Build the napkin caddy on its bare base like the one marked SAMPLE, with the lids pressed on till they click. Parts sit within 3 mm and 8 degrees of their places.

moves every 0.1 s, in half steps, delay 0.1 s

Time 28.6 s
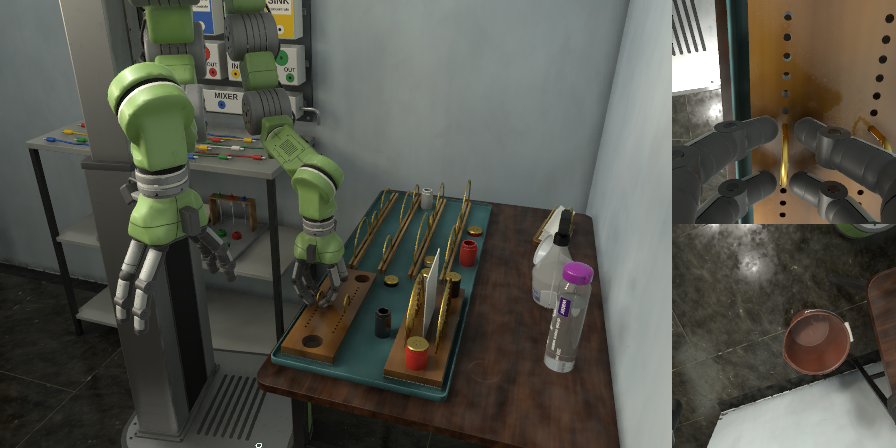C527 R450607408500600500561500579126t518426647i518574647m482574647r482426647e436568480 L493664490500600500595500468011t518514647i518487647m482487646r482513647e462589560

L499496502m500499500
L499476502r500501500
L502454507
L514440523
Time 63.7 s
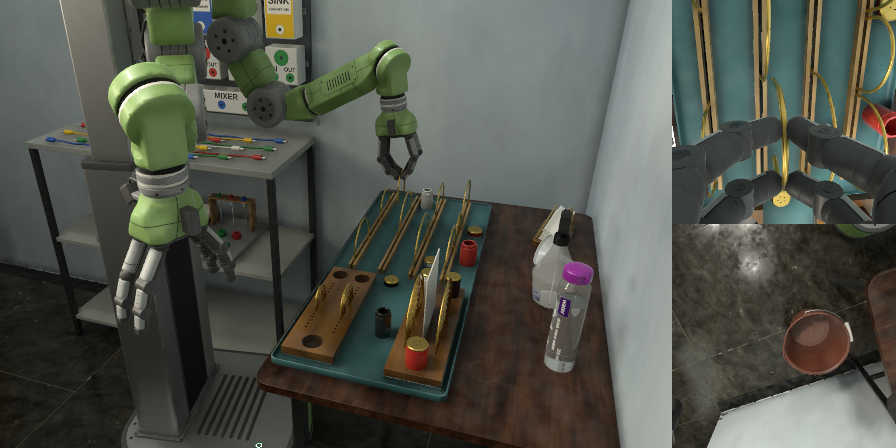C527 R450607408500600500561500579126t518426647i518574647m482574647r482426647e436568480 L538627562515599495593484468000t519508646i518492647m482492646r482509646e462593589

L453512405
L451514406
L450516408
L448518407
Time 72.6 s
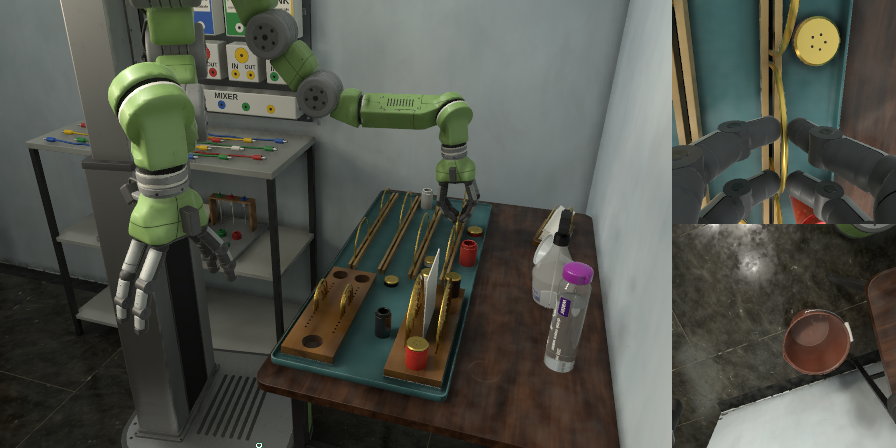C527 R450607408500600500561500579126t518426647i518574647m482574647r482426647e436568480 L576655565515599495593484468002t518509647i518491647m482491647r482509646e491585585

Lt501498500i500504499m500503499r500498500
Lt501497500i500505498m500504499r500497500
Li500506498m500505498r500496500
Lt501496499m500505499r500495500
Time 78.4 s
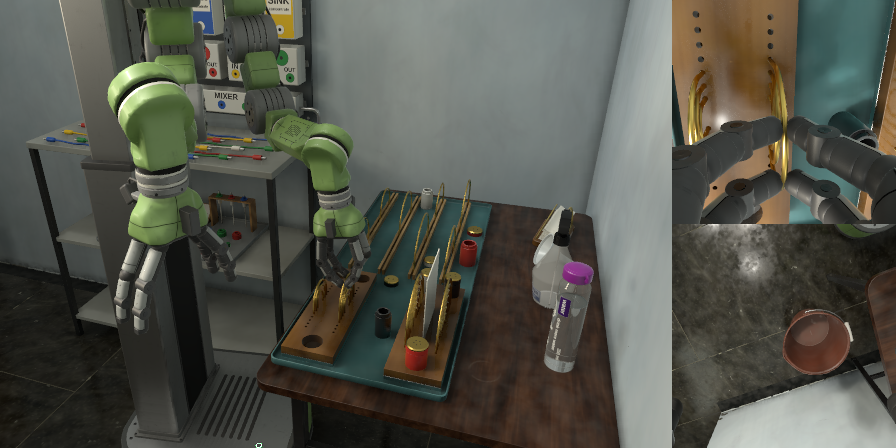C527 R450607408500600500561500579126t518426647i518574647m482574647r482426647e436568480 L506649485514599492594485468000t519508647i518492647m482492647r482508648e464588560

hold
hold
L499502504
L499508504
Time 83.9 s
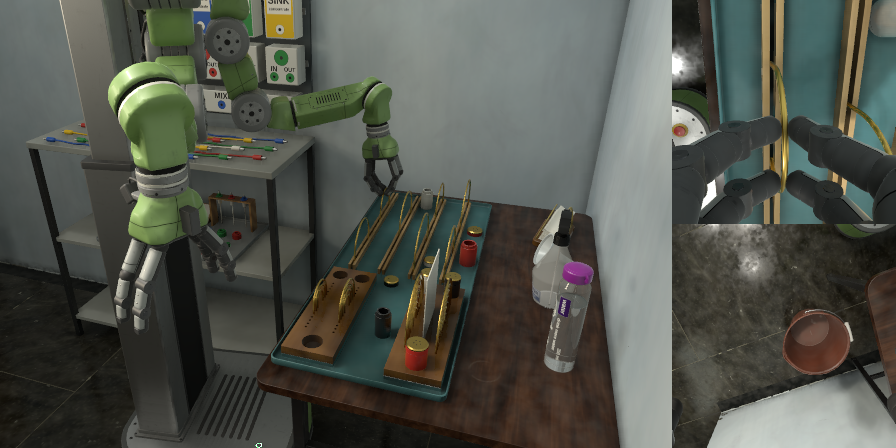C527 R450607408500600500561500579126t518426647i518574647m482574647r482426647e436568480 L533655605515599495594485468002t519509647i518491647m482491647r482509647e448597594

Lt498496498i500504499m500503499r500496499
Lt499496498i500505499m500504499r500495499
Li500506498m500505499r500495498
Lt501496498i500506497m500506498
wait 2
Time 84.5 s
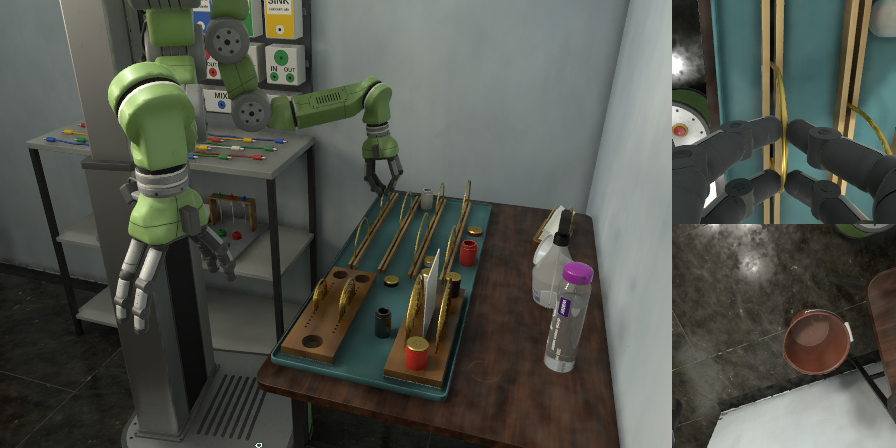C527 R450607408500600500561500579126t518426647i518574647m482574647r482426647e436568480 L533655605515599495594485468001t518508646i518492647m482491647r482508647e448597594

L499494502
L499486502
L498474499
L497464495
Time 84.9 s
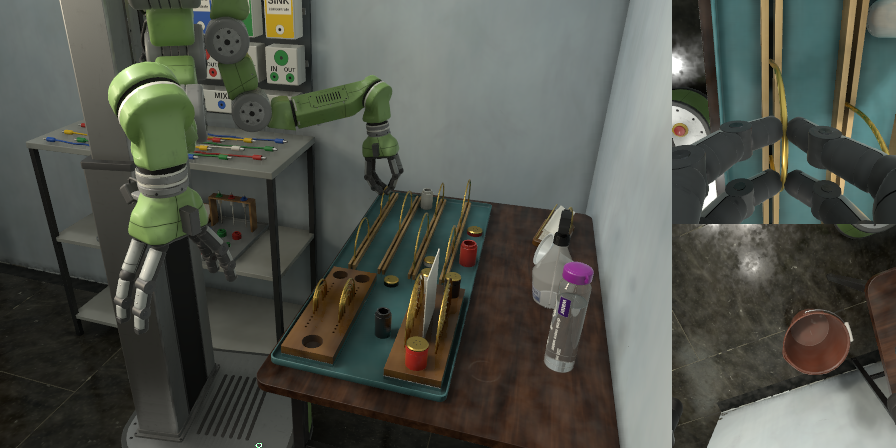C527 R450607408500600500561500579126t518426647i518574647m482574647r482426647e436568480 L533653605515599495594485468000t518508646i518492647m482492647r482508647e449597594

L496458484
L494458471
L493462452
L491468433
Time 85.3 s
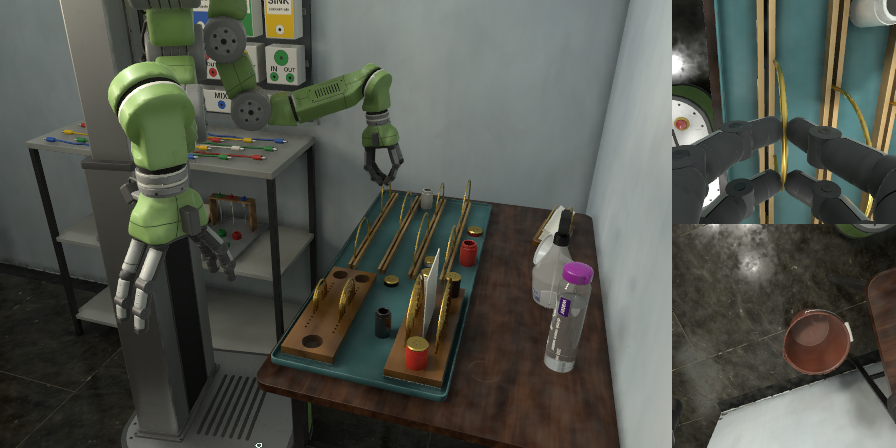C527 R450607408500600500561500579126t518426647i518574647m482574647r482426647e436568480 L533645601515599495594484468000t518508646i518492647m482492647r482508647e448596594

L487472417
L484478408
L479480402
L478482400
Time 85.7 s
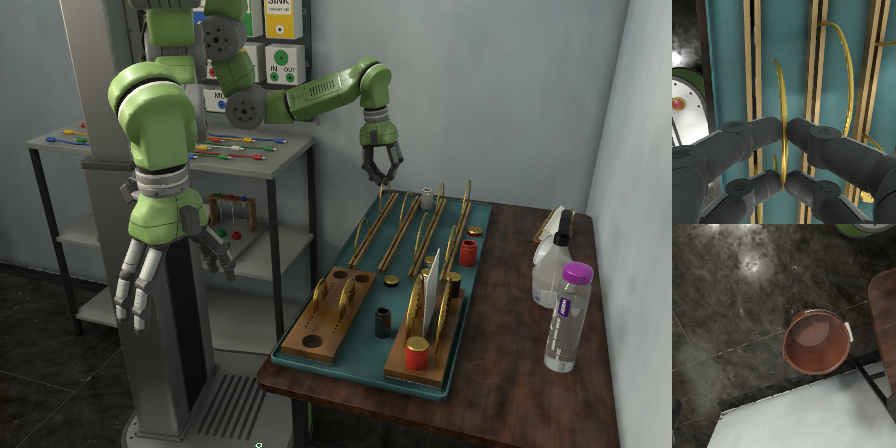C527 R450607408500600500561500579126t518426647i518574647m482574647r482426647e436568480 L530639583515599496594485468000t518508646i518492647m482492647r482508647e447595594

L478484400
L476484399
L473486400
L471488402
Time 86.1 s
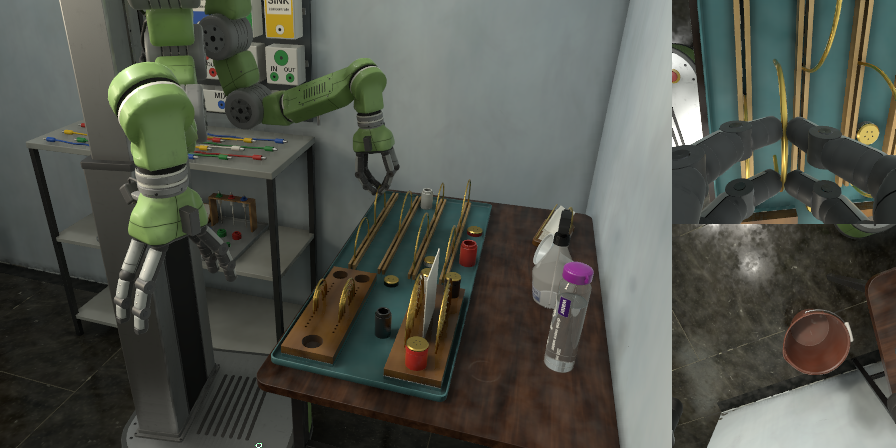C527 R450607408500600500561500579126t518426647i518574647m482574647r482426647e436568480 L526635561515599496594485468000t518508646i518492647m482492647r482508647e449595594

L469488401
L466490402
L464490402
L462492403
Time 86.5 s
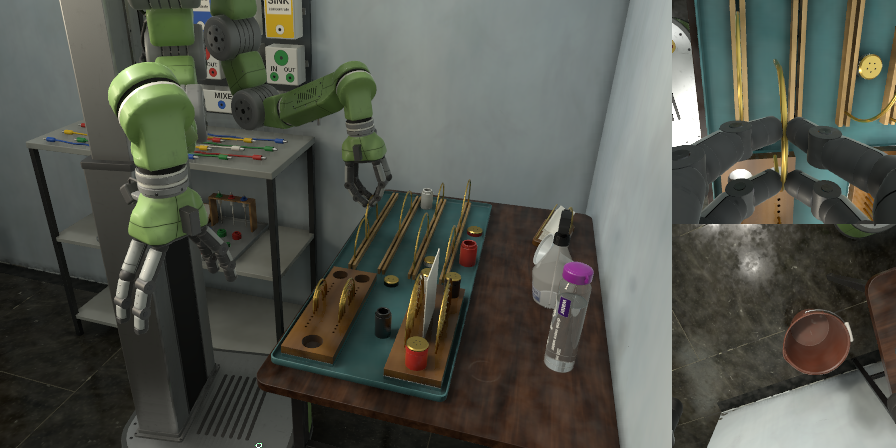C527 R450607408500600500561500579126t518426647i518574647m482574647r482426647e436568480 L519633539515599496594484468000t518508646i518492647m482492647r482508647e454595589

L459494405
L457494406
L454496407
L452498409
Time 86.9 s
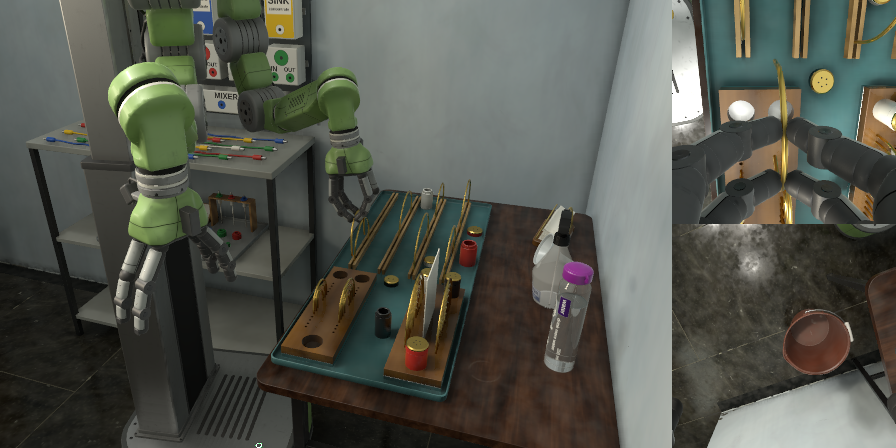C527 R450607408500600500561500579126t518426647i518574647m482574647r482426647e436568480 L510632518515599496594485468000t518508646i518492647m482492647r482508647e458593580

L452502415
L455506420
L461516434
L469524449
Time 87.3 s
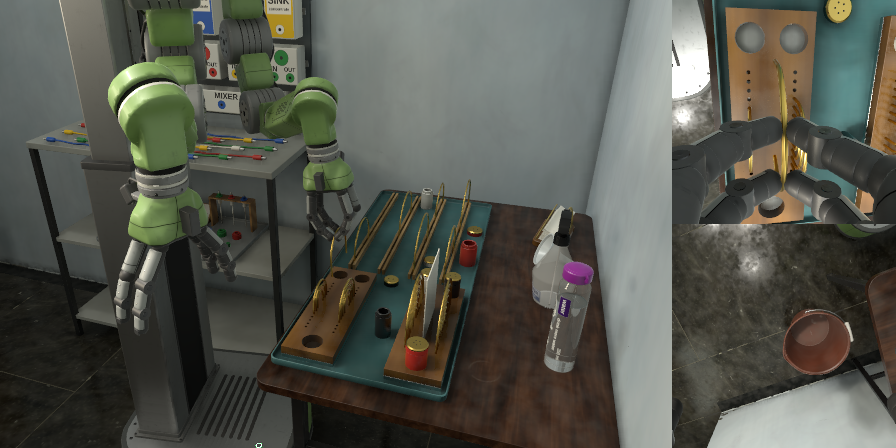C527 R450607408500600500561500579126t518426647i518574647m482574647r482426647e436568480 L500632498515599496594485468000t518508646i518492647m482492647r482508647e460591568

L478534468
L486544483
L495548494
L498544499
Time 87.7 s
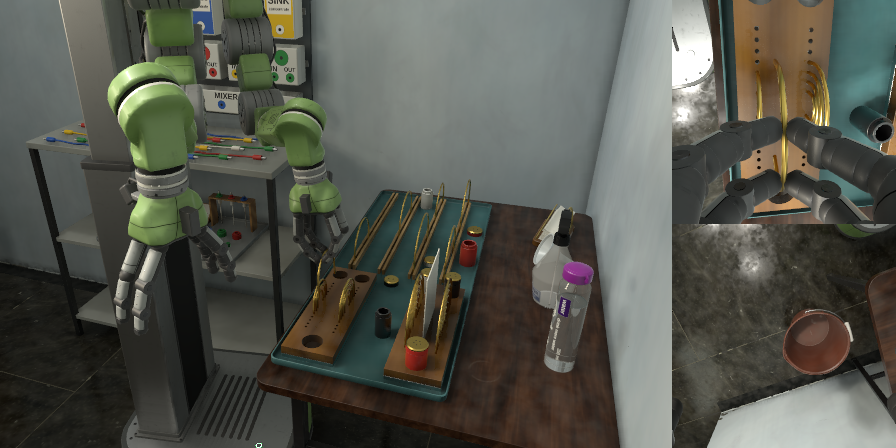C527 R450607408500600500561500579126t518426647i518574647m482574647r482426647e436568480 L495640490515599496594485468000t518508646i518492647m482492647r482508647e459590564

L499530502
L499518504
L499508504
hold
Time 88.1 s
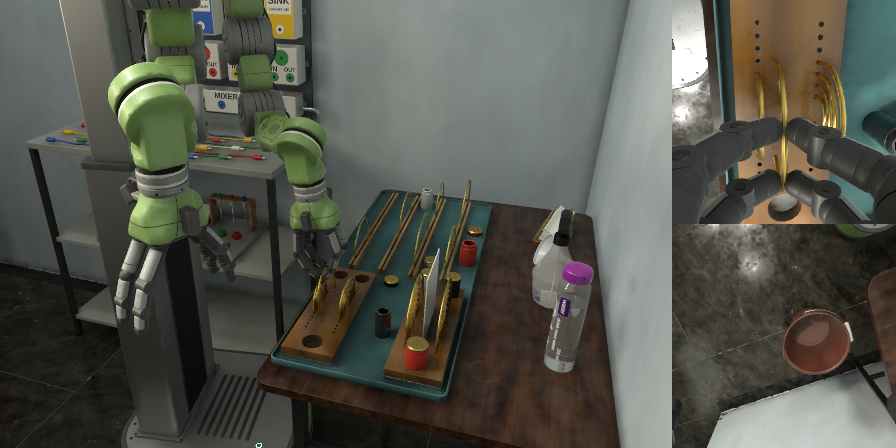C527 R450607408500600500561500579126t518426647i518574647m482574647r482426647e436568480 L495647489515599495594485468000t518508646i518492647m482492647r482508647e459591564

hold
L495498503498500499500
L493498504
L488500507498500501500
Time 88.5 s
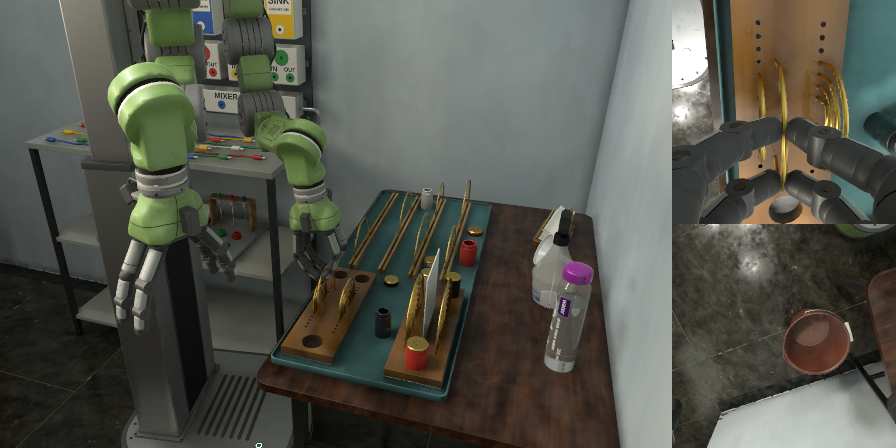C527 R450607408500600500561500579126t518426647i518574647m482574647r482426647e436568480 L495648489515599495594484468000t518508646i518492647m482492647r482508647e459592565

L485500510
L487498509498500501500
L491500508
hold
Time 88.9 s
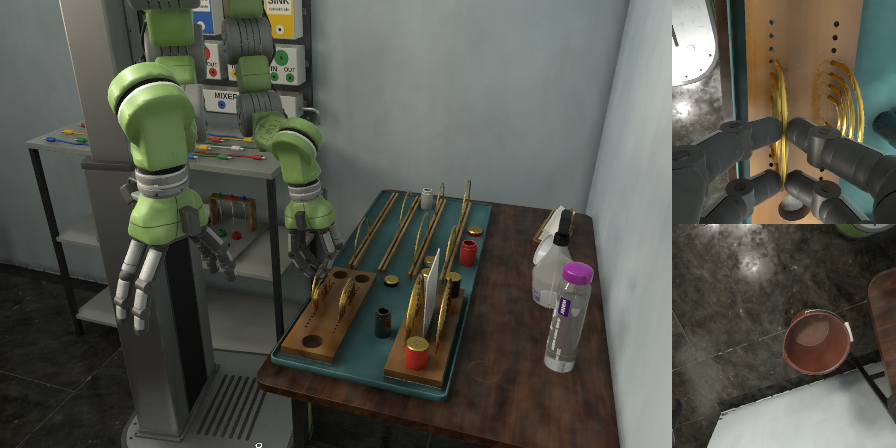C527 R450607408500600500561500579126t518426647i518574647m482574647r482426647e436568480 L492648491514599493594485469000t518508646i518492647m482492647r482508647e457593567

hold
hold
hold
L498498499
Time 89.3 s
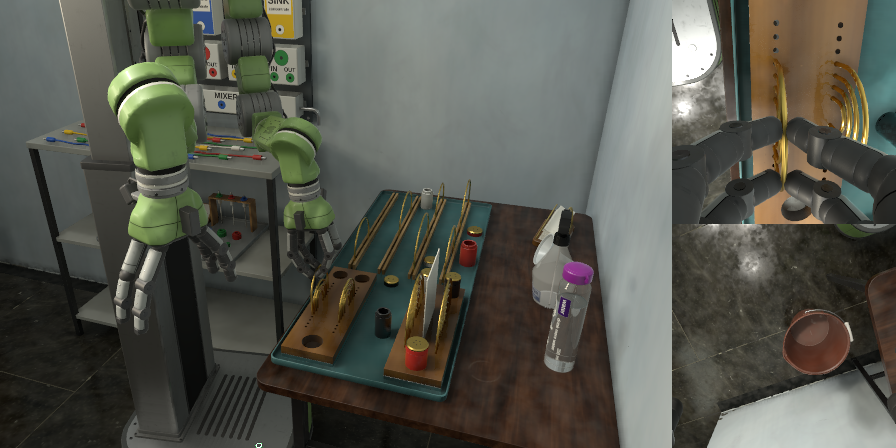C527 R450607408500600500561500579126t518426647i518574647m482574647r482426647e436568480 L492648491514599493594485469000t518508646i518492647m482492647r482508647e457593568

L498500499
L498502499
L498504499
L498504499
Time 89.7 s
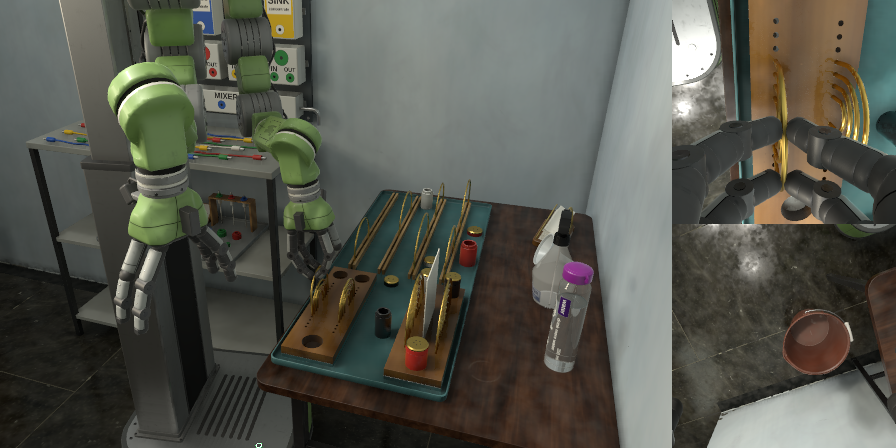C527 R450607408500600500561500579126t518426647i518574647m482574647r482426647e436568480 L492648490514599493594485469000t518508646i518492647m482492647r482508647e457593567

L498504499498500499500
L498502501
hold
hold
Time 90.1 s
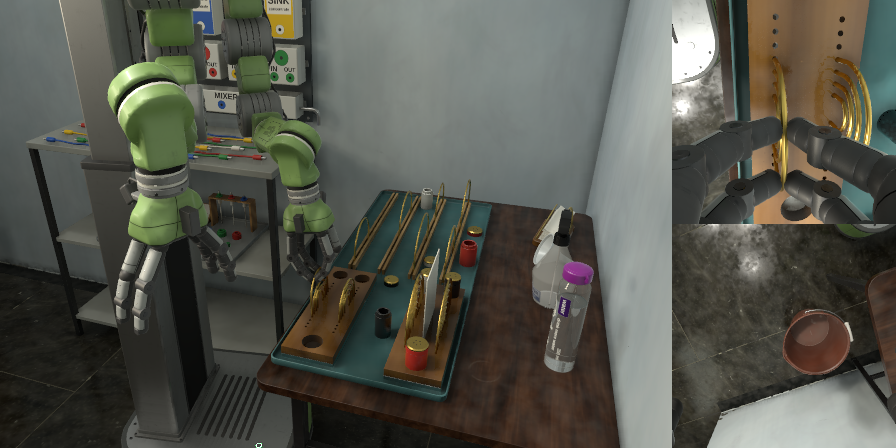C527 R450607408500600500561500579126t518426647i518574647m482574647r482426647e436568480 L492649490514599492594484469000t518508646i518492647m482492647r482508647e457593567

hold
L499500502
L501500504
hold
hold
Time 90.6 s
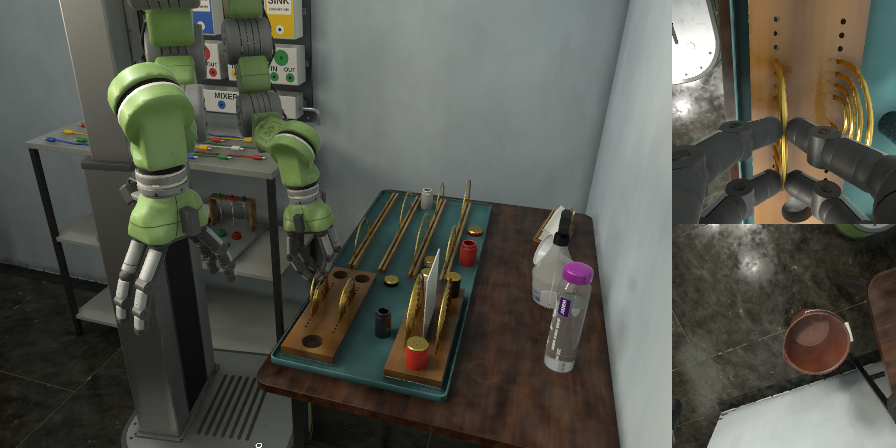C527 R450607408500600500561500579126t518426647i518574647m482574647r482426647e436568480 L492649491514599492594484469000t518508646i518492647m482492647r482508647e457593568

hold
L498504501
L498510501
L502514501
L504514501
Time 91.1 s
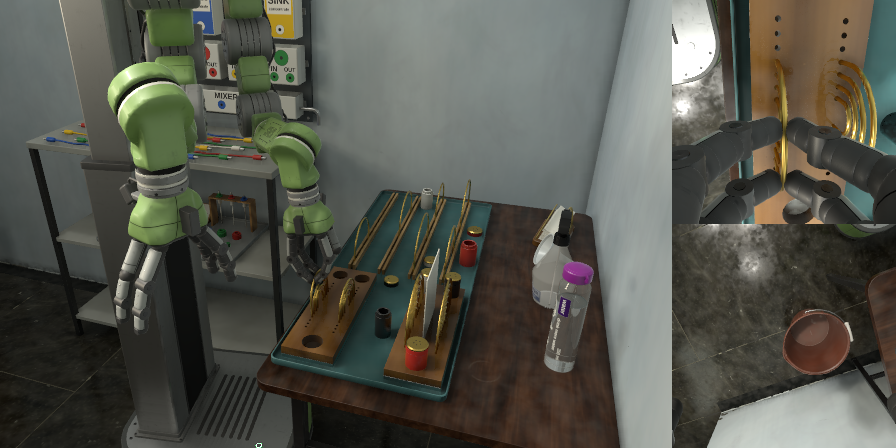C527 R450607408500600500561500579126t518426647i518574647m482574647r482426647e436568480 L492651490514599492594485469000t518508646i518492647m482492647r482508647e457593568

L501510502
hold
hold
L499498502
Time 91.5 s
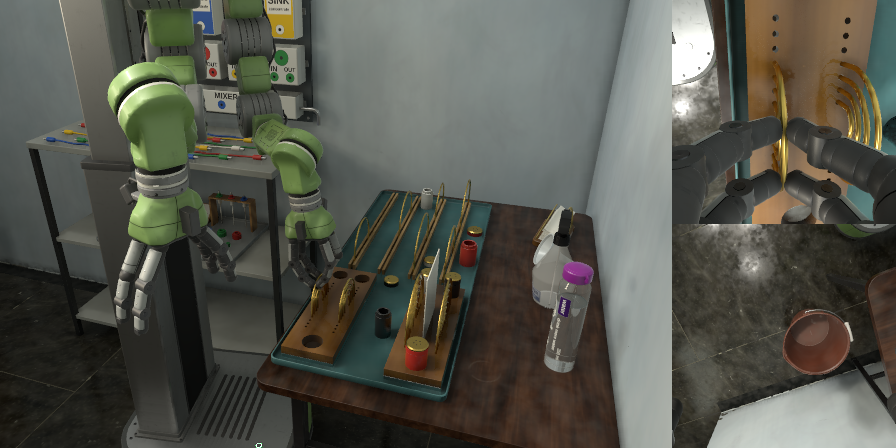C527 R450607408500600500561500579126t518426647i518574647m482574647r482426647e436568480 L492653490514599492594484469000t518508646i518492647m482492647r482508647e457593568

Lt500506500i500494500m500494500r500506500
Lt500511500i500492500m500492500r500508500
Lt500513499i500493499m500493499r500507499
Lt500505500i500495500m500495500r500505500
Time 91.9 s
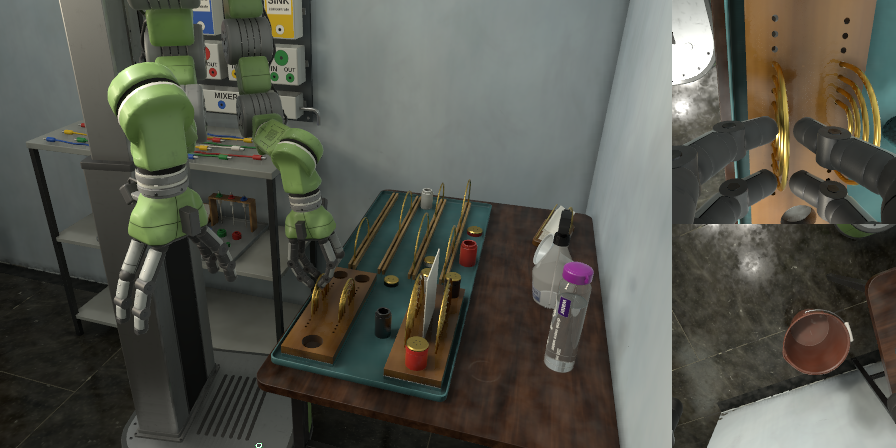C527 R450607408500600500561500579126t518426647i518574647m482574647r482426647e436568480 L493653490514599492594484469013t518515646i518487646m482487647r482513647e457593568

Lt500498500i500499500m500499500r500501500
Lt500495501
Li500501501m500501500r500499500
hold
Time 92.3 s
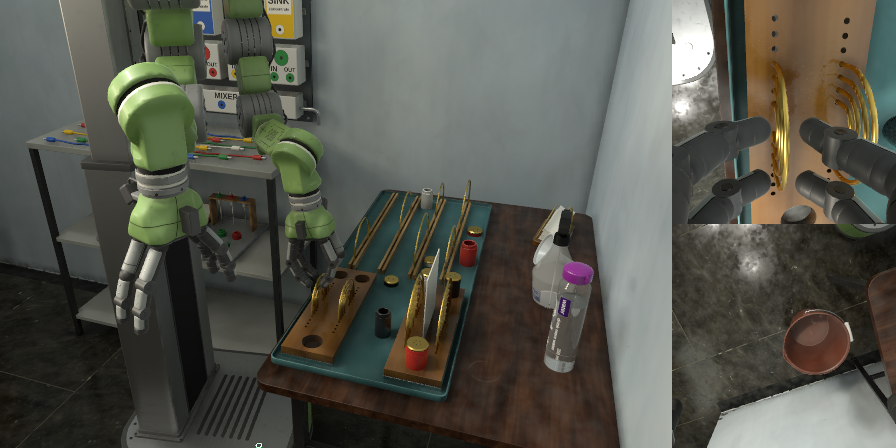C527 R450607408500600500561500579126t518426647i518574647m482574647r482426647e436568480 L493653490514599492594484469015t518516646i518484646m482485647r482515647e457593568

Li500501500
hold
hold
hold
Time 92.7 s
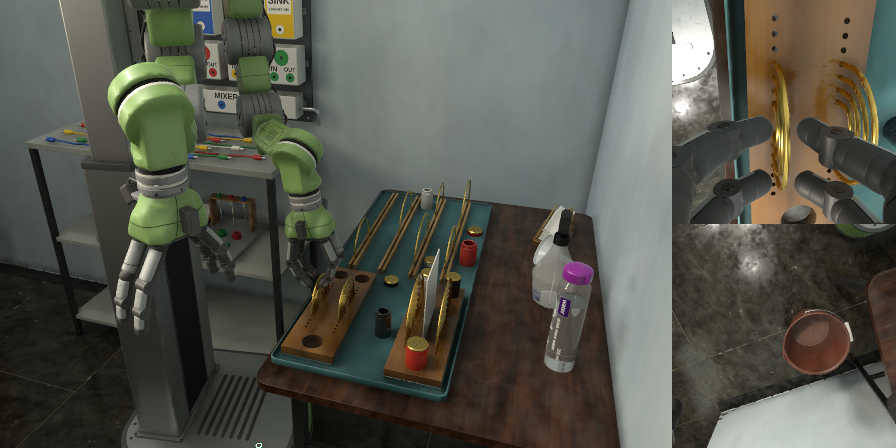C527 R450607408500600500561500579126t518426647i518574647m482574647r482426647e436568480 L493653490514599492594484469013t518515647i518485647m482485647r482515647e457593568

hold
hold
L501478504
L507458512
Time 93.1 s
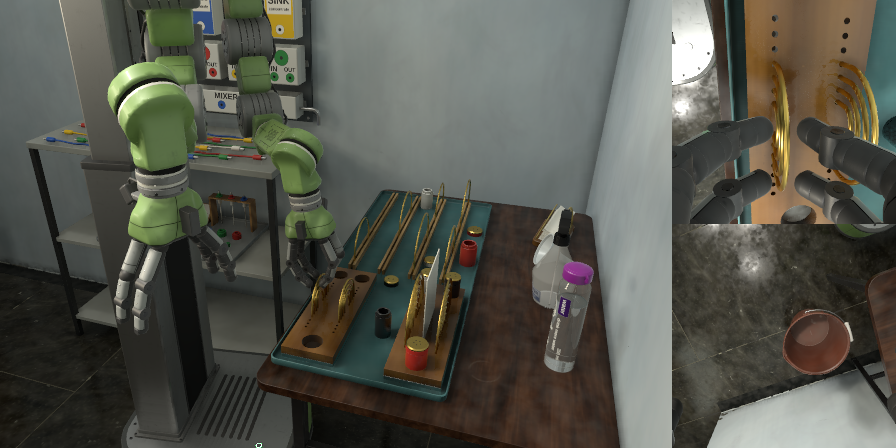C527 R450607408500600500561500579126t518426647i518574647m482574647r482426647e436568480 L493652490514599493594485469013t518515647i518486646m482485647r482515647e457593568

L523452536
L539454559
L550464577
L557474584502500499500
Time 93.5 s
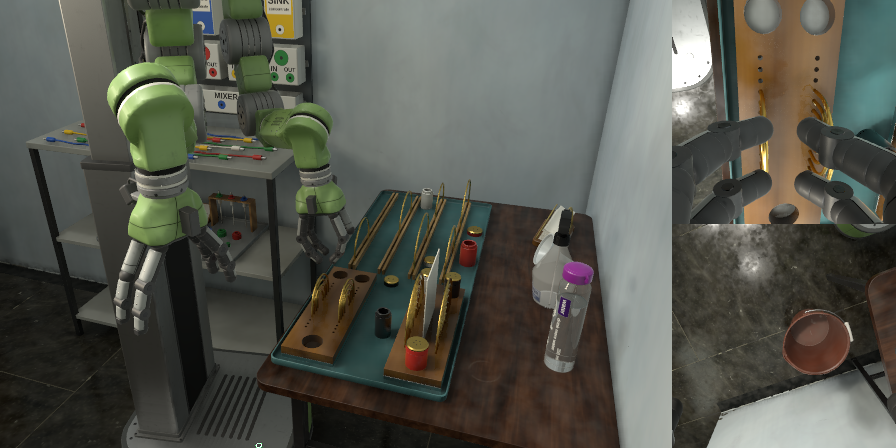C527 R450607408500600501561500579126t518426647i518574647m482574647r482426647e436568480 L499642499514599492594484469013t518515647i518486646m482485647r482515647e458594572

L558482586
L557486588
L557490588
L558492586
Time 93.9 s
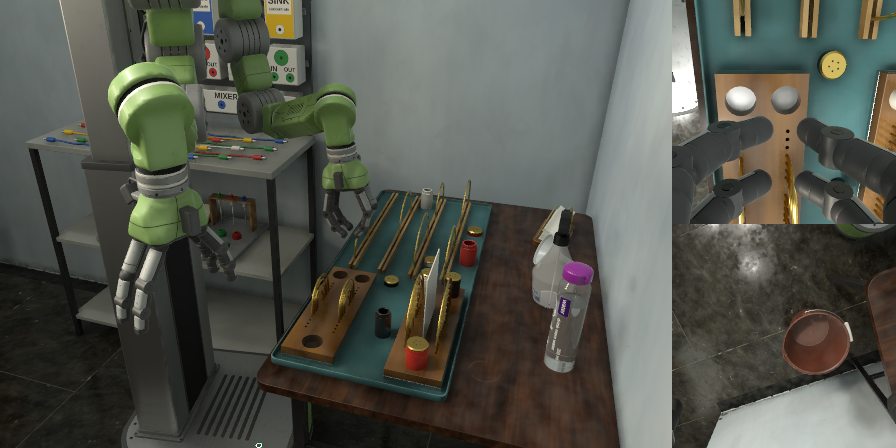C527 R450607408500600501561500579126t518426647i518574647m482574647r482426647e436568480 L511638518514599492594484469013t518515647i518486646m482485647r482515647e457595581

L557494588
L559496589502500499500
L559498589
L557500588
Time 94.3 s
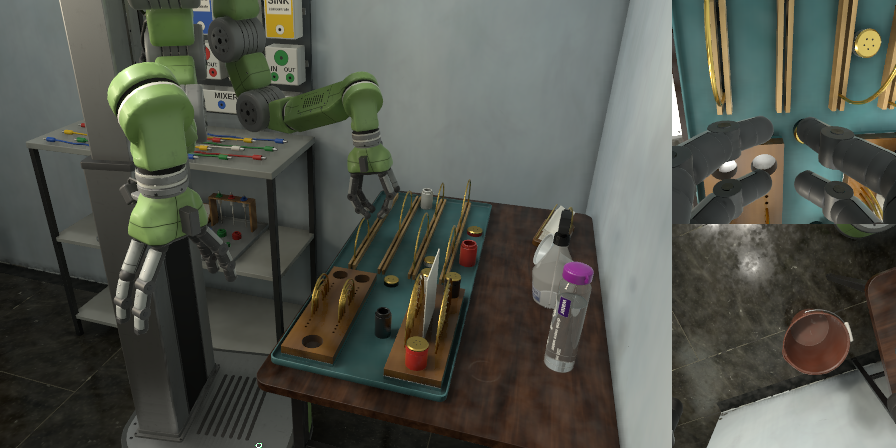C527 R450607408500600501561500579126t518426647i518574647m482574647r482426647e436568480 L524637537514599493594485468013t518515647i518486646m482485647r482515647e456595587

L559500589
L559500589502500499500
L557502588
L557504588
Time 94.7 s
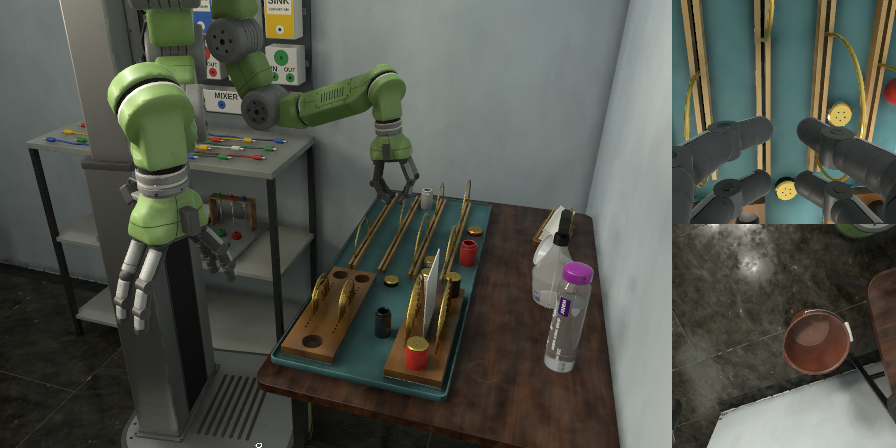C527 R450607408500600501561500579126t518426647i518574647m482574647r482426647e436568480 L537637556514599493594485468013t518515647i518486646m482485647r482515647e459594589

L557506588
L559506589
L558506586
L558508586502500499500
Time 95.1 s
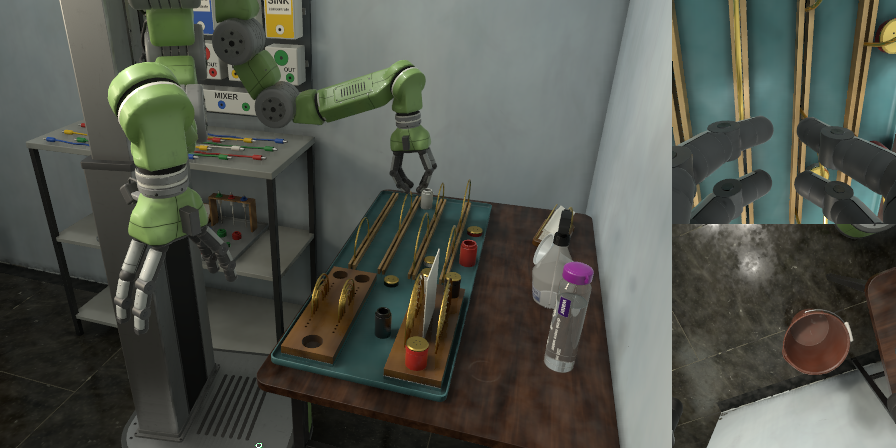C527 R450607408500600500561500579126t518426647i518574647m482574647r482426647e436568480 L550639575514599493594485468013t518515647i518486646m482485647r482515647e466593591

L556510585
L555512587
L554516585
L550520577
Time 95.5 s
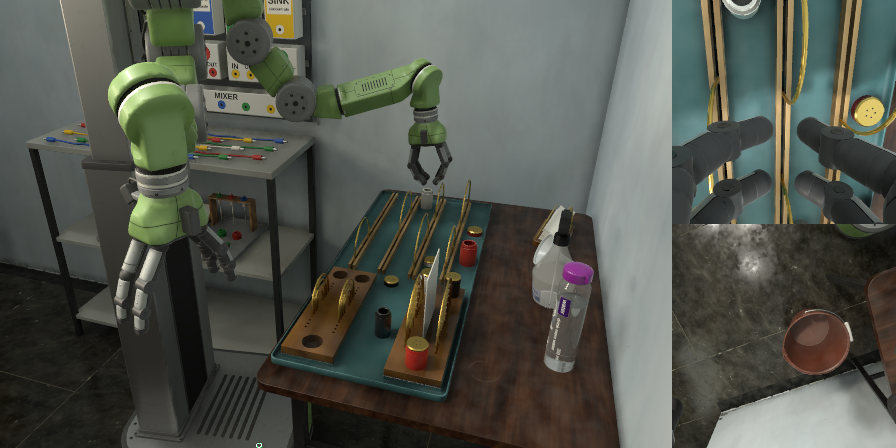C527 R450607408500600500561500579126t518426647i518574647m482574647r482426647e436568480 L563642594514599494594485468013t518515647i518486646m482485647r482515647e476591595

L539526558
L524530538
L509534517
L501534504
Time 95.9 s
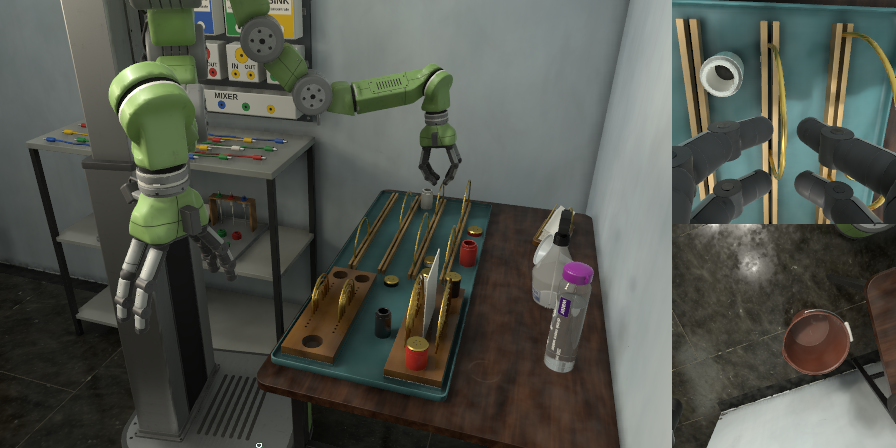C527 R450607408500600500561500579126t518426647i518574647m482574647r482426647e436568480 L570648606514599494594485468013t518515647i518486646m482485647r482515647e485588599

L498520499
hold
L498500499
hold
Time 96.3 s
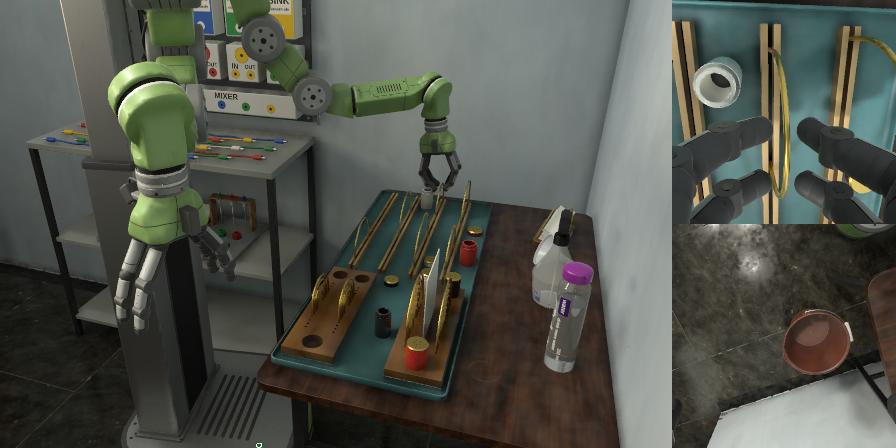C527 R450607408500600500561500579126t518426647i518574647m482574647r482426647e436568480 L571652606514599494594485468013t518515647i518486646m482485647r482515647e485588599

Lt500493500i500506500m500507500r500493500
hold
hold
Li500503500
Li500502500
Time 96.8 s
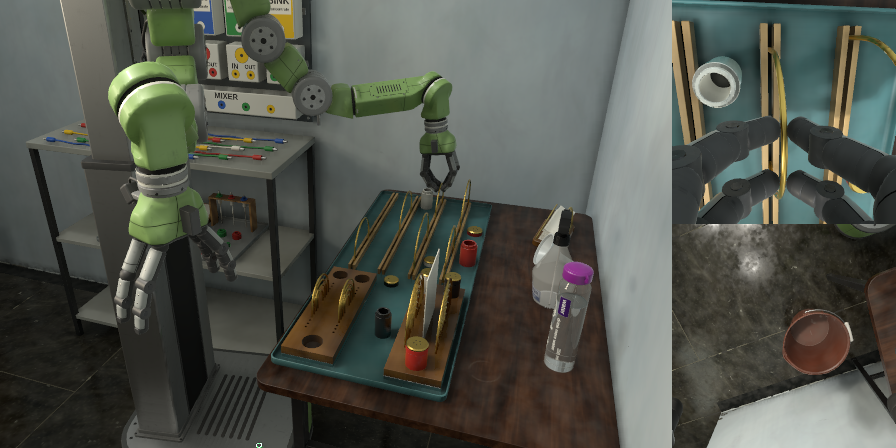C527 R450607408500600500561500579126t518426647i518574647m482574647r482426647e436568480 L571652605514599494593485468003t518509647i518490647m482490647r482509647e485588599

Lt500498499i500504499m500503499r500498499
Li500505499m500504498r500497499
Lt500497499i500506499m500505498r500496499
Lm500506498r500495499
Lt500496498i500506498r500494498
hold
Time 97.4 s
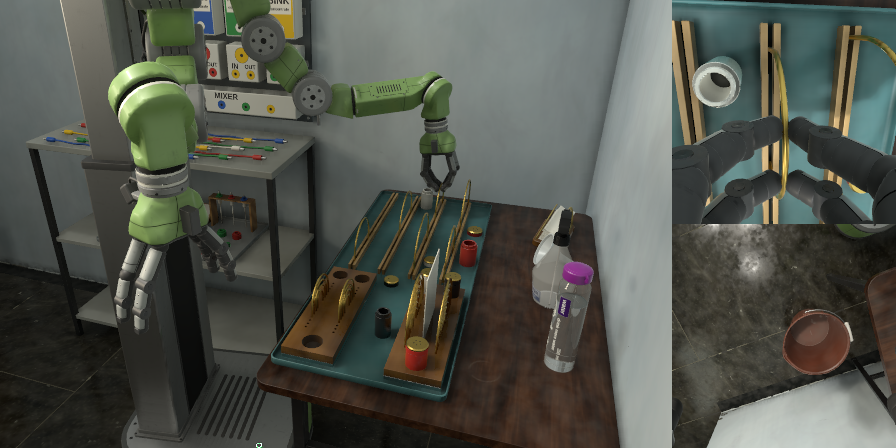C527 R450607408500600500561500579126t518426647i518574647m482574647r482426647e436568480 L571652605514599494594485468000t518508647i518492647m482492647r482509647e485588599

hold
L498492501
L498484501
L498472499501500498500
L497462495
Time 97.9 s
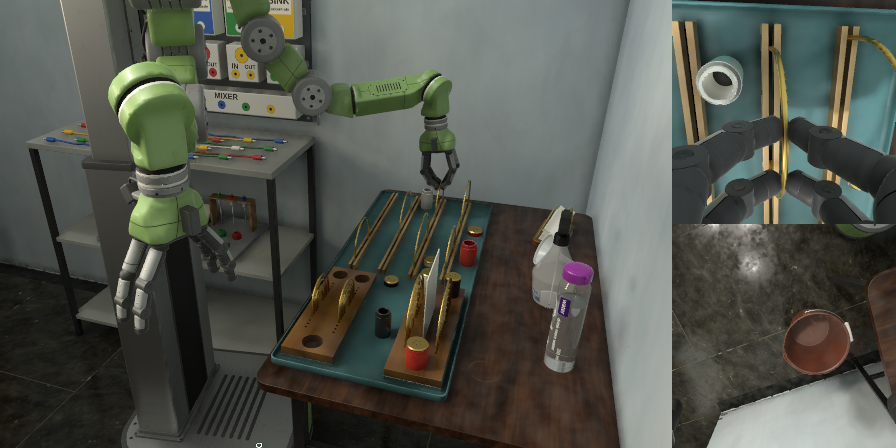C527 R450607408500600500561500579126t518426647i518574647m482574647r482426647e436568480 L570650606514599494594485468000t518508647i518492647m482492647r482508647e485588599

L492456485
L485456475
L475460457
L468464440
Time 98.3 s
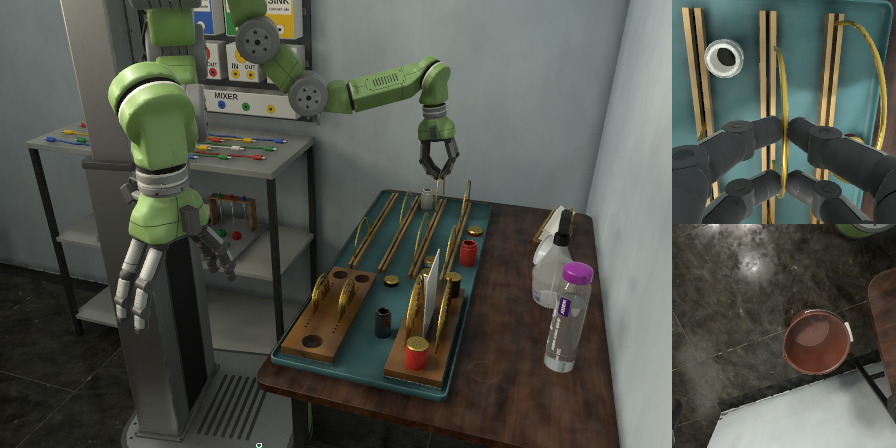C527 R450607408500600500561500579126t518426647i518574647m482574647r482426647e436568480 L568641601515599495593484468000t518508646i518492647m482492647r482508647e483588598

L461468428
L455472418
L453474413499500502500
L453476411
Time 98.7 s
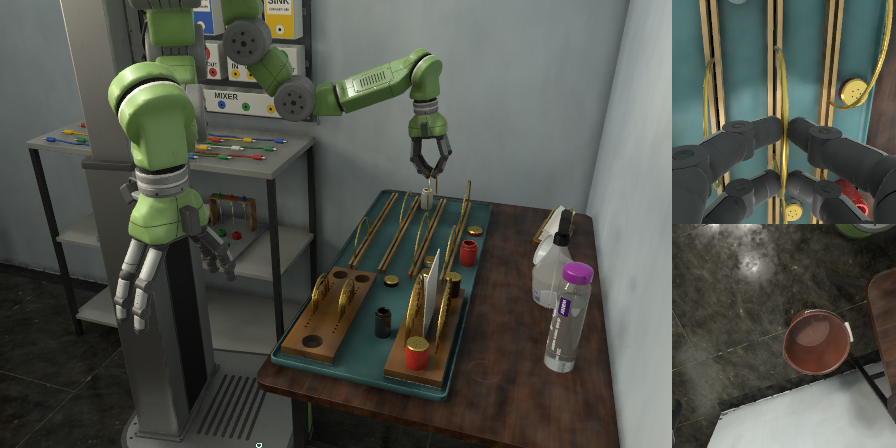C527 R450607408500600500561500579126t518426647i518574647m482574647r482426647e436568480 L560634584515599495593484468000t518508646i518492647m482492647r482508647e476590593

L451478411
L451480411
L452484409
L452484409
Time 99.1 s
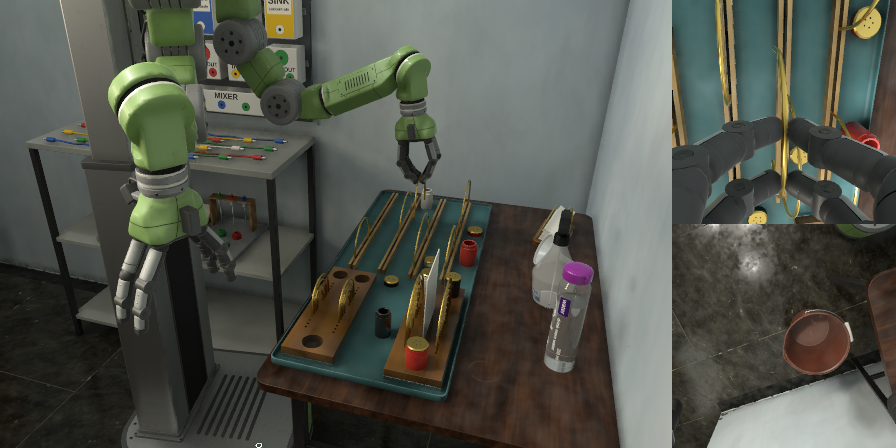C527 R450607408500600500561500579126t518426647i518574647m482574647r482426647e436568480 L549629564515599495593484468000t518508646i518492647m482492647r482508647e470591588

L451484411
L451486411
L450486410
L450488410
